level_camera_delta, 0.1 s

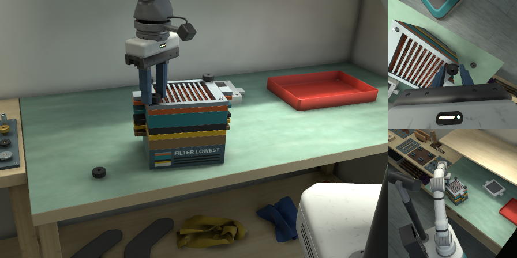R -73 327 811, 0 100 -1, -57 -1 -82, 36. Camera 1302, 1 45 90, 100 -3 0

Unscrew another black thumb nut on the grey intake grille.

R500500500500559499500
